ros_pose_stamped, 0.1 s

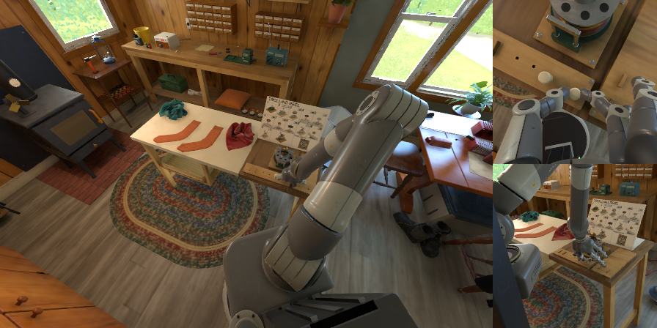R 483 -239 38, 39 -9 -92, -23 -97 0, 15, tips 0 -21 175, 30 106 171, 0 18 177, -30 106 171. Base. Camera 13 137 894, 59 -16 -79, -26 -97 0
pose: {position: {x: 0.4827, y: -0.2392, z: 0.0375}, orientation: {x: 0.973, y: -0.112, z: 0.201, w: 0.021}}
gripper: {position: 0.0154}
thumb: {thumb_x: 0.0000, thumb_y: -0.0206, thumb_z: 0.1748}
index: {index_x: 0.0303, index_y: 0.1061, index_z: 0.1709}
middle: {middle_x: 0.0000, middle_y: 0.0181, middle_z: 0.1770}
ring: {ring_x: -0.0303, ring_y: 0.1056, ring_z: 0.1709}
base: {forward: 0.0000, left: 0.0000, turn_left: 0.000}

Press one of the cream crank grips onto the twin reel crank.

pose: {position: {x: 0.4849, y: -0.2388, z: 0.0484}, orientation: {x: 0.973, y: -0.112, z: 0.201, w: 0.021}}
gripper: {position: 0.0005}
thumb: {thumb_x: 0.0000, thumb_y: -0.0027, thumb_z: 0.1678}
index: {index_x: 0.0303, index_y: 0.1001, index_z: 0.1740}
middle: {middle_x: 0.0000, middle_y: -0.0091, middle_z: 0.1644}
ring: {ring_x: -0.0303, ring_y: 0.0976, ring_z: 0.1749}
base: {forward: 0.0001, left: 0.0000, turn_left: 0.000}
